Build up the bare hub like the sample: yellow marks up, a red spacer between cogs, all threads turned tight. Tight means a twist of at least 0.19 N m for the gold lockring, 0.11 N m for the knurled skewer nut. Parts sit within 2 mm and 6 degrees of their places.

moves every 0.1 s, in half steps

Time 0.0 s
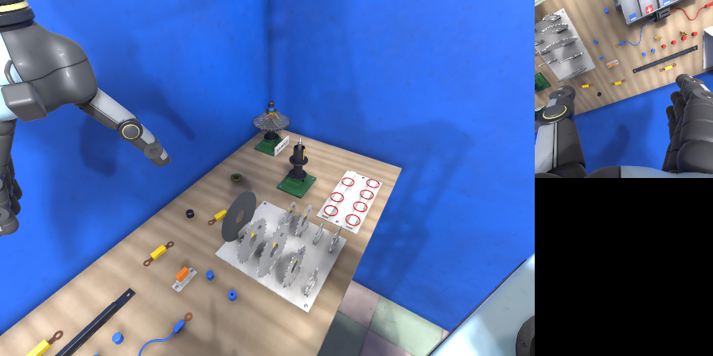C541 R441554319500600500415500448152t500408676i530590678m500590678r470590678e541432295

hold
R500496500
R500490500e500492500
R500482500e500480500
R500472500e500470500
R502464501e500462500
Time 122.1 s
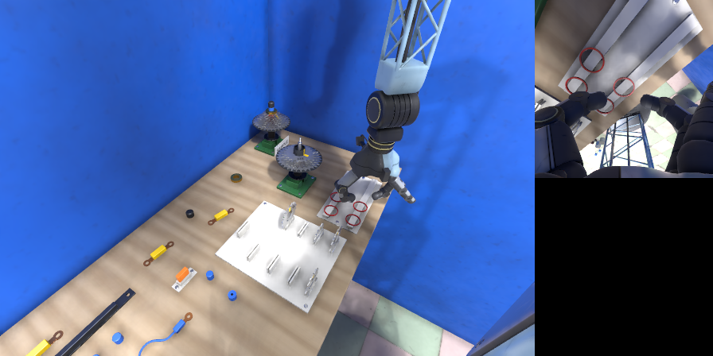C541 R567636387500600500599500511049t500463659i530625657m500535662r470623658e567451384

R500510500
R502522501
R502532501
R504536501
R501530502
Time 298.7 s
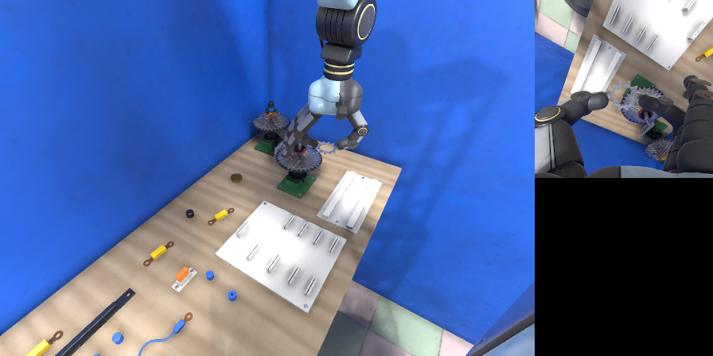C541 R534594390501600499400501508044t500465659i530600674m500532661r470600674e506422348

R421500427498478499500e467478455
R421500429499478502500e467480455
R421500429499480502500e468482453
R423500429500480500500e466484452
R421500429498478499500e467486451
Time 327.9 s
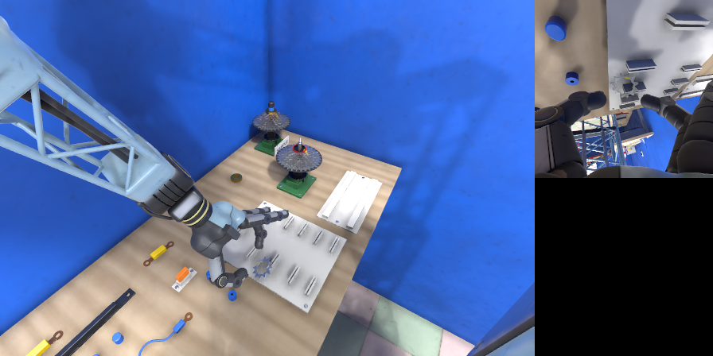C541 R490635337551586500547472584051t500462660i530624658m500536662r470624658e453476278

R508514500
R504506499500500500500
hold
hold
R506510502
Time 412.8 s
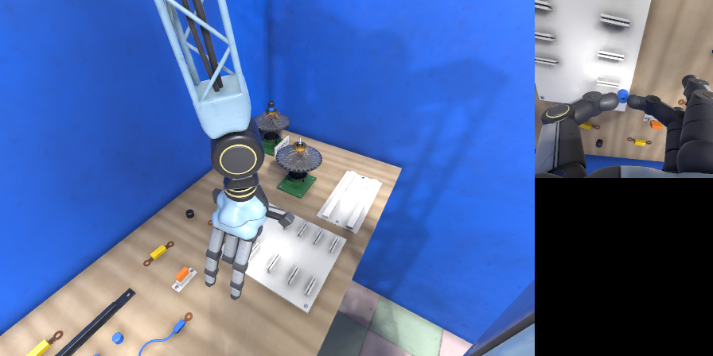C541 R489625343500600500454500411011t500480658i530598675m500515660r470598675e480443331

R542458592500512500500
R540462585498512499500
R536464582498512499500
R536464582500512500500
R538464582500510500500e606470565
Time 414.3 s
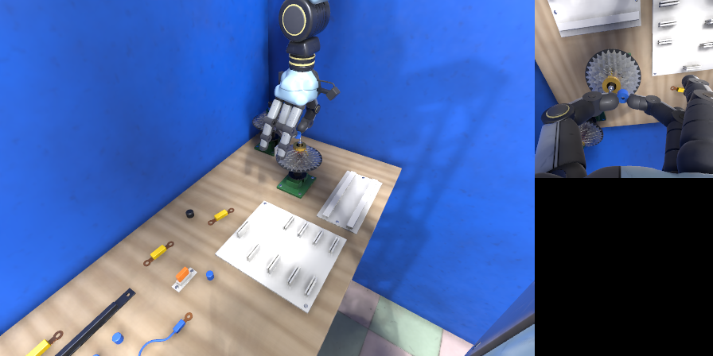C541 R520596412500600499431499428011t500480658i530598675m500515660r470598675e559425374

R516510538
R508520517
R501518502
hold
R500500500
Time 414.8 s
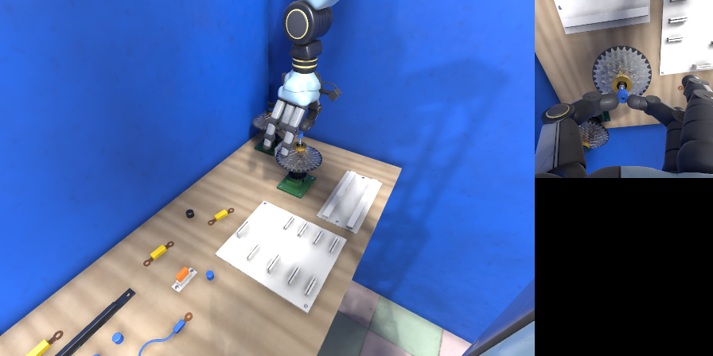C541 R522599416500600499431500428011t500480658i530598675m500515660r470598675e562429376

hold
hold
R502502501501500502500
R504502501
R504506501
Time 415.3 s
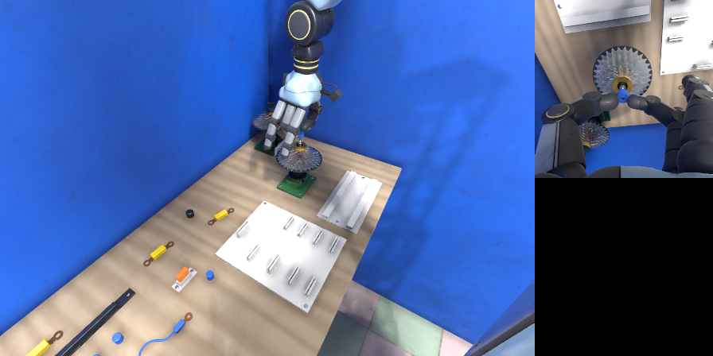C541 R523599416499600500431499428011t500480658i530598675m500515660r470598675e563429376

R499510502499500502500
R500512500
R500512500
R501510498
R500512500
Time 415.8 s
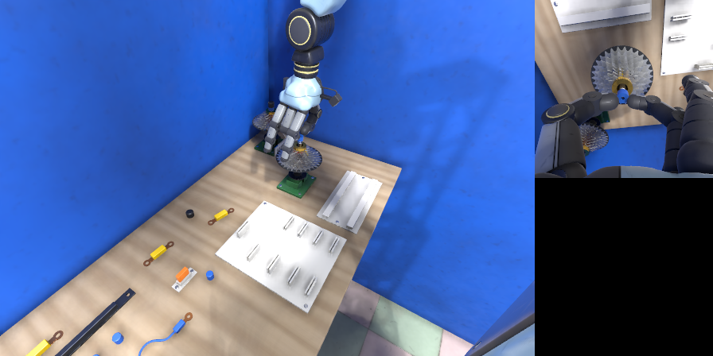C541 R522602416498600500431499428011t500480658i530598675m500515660r470598675e563431377

R500512500
R500512500
R500510500
R501510498
R501510498
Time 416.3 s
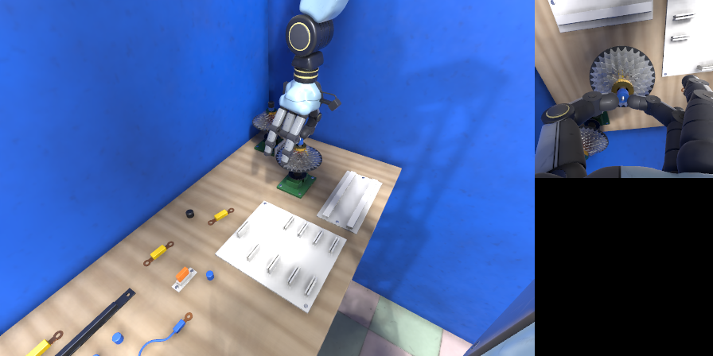C541 R522605416498600500431499428011t500480658i530598675m500515660r470598675e562434378

R501508498
R500506500
R500504500
R500504500
hold
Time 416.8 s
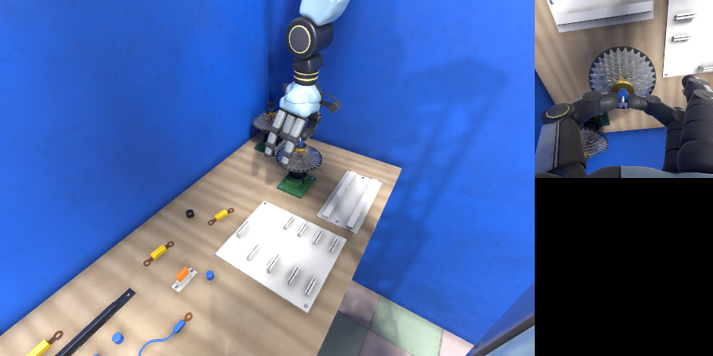C541 R523606416498600500431499428011t500480657i530598675m500515659r470598675e562435379

hold
Rm500493497
R499504498501500498500t500508496i500502498m500486493r500502498
R498508499t500513493m500479488
R498510499i500499500m500478487r500499500
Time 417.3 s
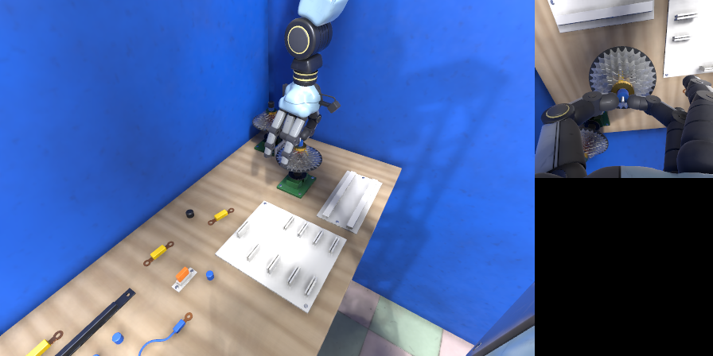C541 R522606416499600500431500428011t500480657i530599674m500515659r470599674e561435378

R500514500499500498500t500514493i500497501r500497501
R500516500i500496502r500496502
R501518498
R501518498i500498501r500498501
R501520498
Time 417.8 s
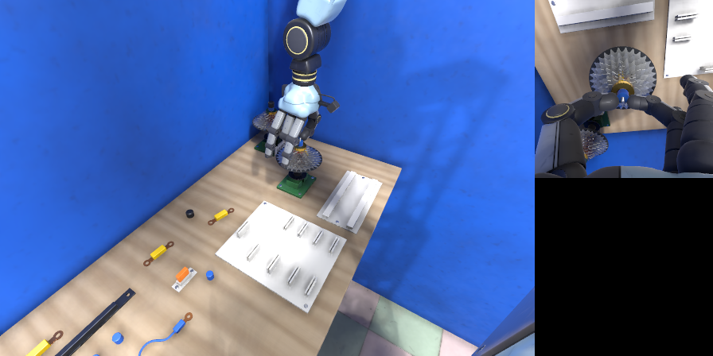C541 R522606416500600500431500428011t500480657i530595676m500515659r470595676e560435378

R501522498
R501522498
R501524498
hold
R501526498
hold
R499502502500500500500
R500502500
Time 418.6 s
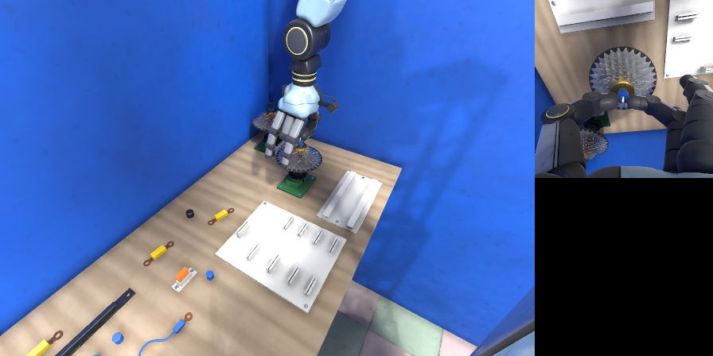C541 R522606416500600500431500428011t500480658i530595676m500515659r470595676e559435378

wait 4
R500504500
R501502498
R500500500
R500498500
hold
hold
Rt500511494m500483490
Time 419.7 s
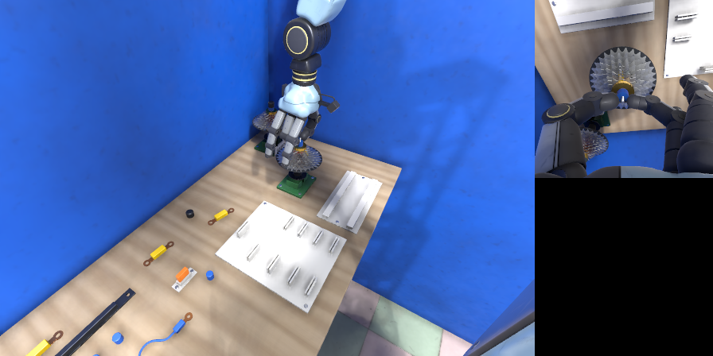C541 R522606416500600500431500428011t500480658i530595676m500515660r470595676e559434378

Rt500504498m500494497
Rt500499500m500501500
hold
Rt500498500
Ri500504498m500503500r500504498
Rt500495500i500515492m500506500r500515492
Rt500497500i500520488m500506500r500520488
Ri500519488r500519488
Ri500516489r500515489
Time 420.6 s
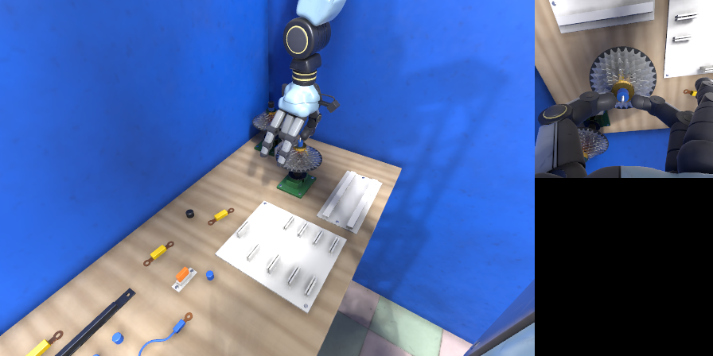C541 R522606416500600500431500428021t500476658i530615664m500521660r470616664e560434378

Ri500509493
Ri500506495r500507495
hold
hold
R497484497t500497500m500503500
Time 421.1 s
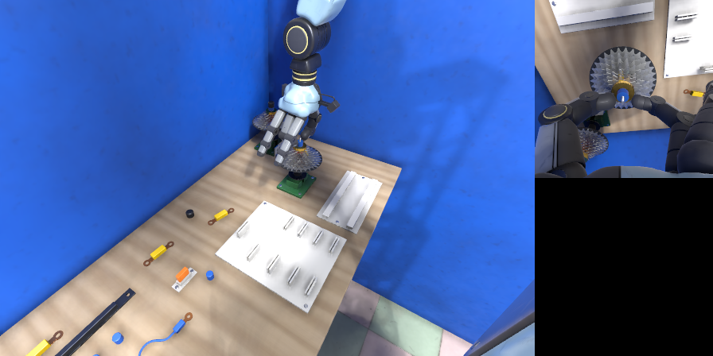C541 R522606416500600500431500428022t500476658i530624658m500522660r470624657e560434378

R489468495t500496500i500501499m500505500
R463460485500496500500m500504500
R435466473498492499500
R407480462498482499500
R393492458500472500500
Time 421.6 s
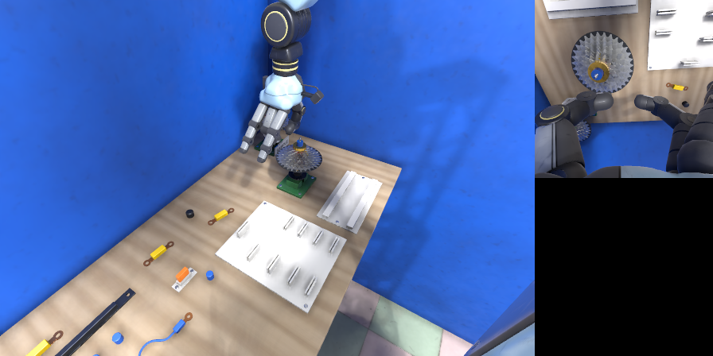C541 R508598410500600500438500422030t500472658i530624657m500526660r470624657e553429375

R388500455500462500500
R387500452500456500500
R387502452500456500500
R389502453500456500500
R388504455499454502500
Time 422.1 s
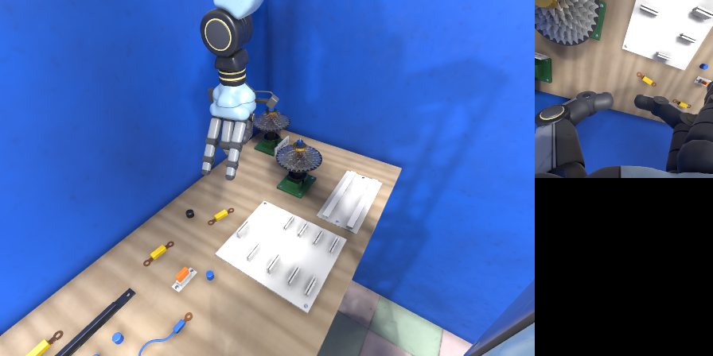C541 R479599398501600500472500404030t500472658i530625657m500526660r470624657e537432371

R390502455499454502500
R391502453499454502500
R389504453500456500500
R394520456502456501500
R404544459499456502500
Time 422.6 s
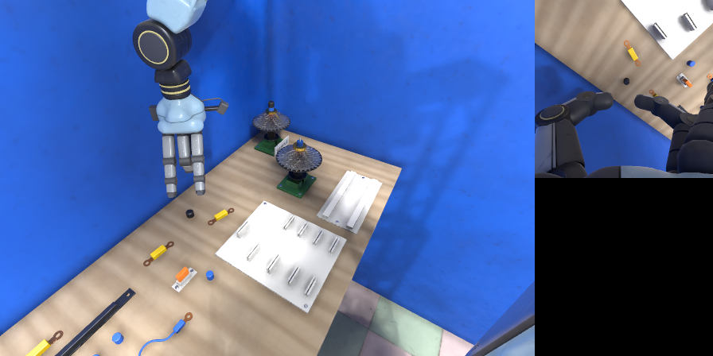C541 R451602386500600500513500401030t500472658i530625657m500526660r470624657e522441368

R426574470499456502500
R453596482499458502500
R478606489501464502500
R495600496501474502500
R502584501501486502500
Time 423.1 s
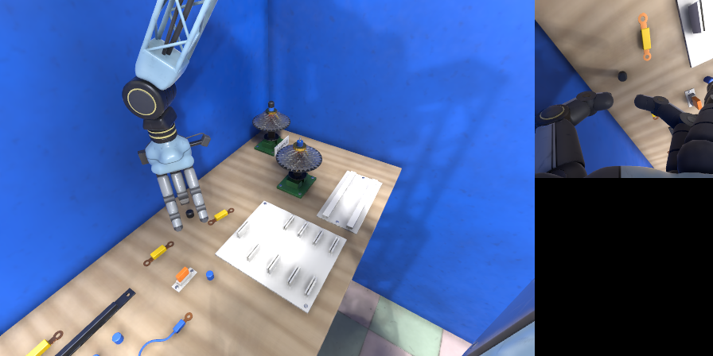C541 R442626383500600499543499410030t500472658i530625657m500526660r470624657e512464369

R504568501501494502500
R502550501
R502536501
R502518501
hold
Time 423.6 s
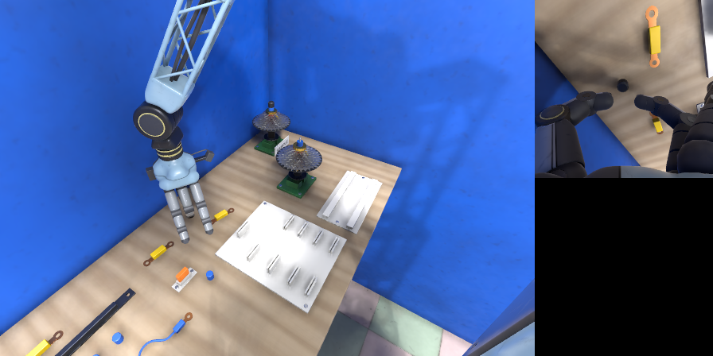C541 R442636383500600499544500410030t500472658i530625657m500526660r470624657e511474368

hold
hold
hold
R500512500
R500524500
R502536501501500498500
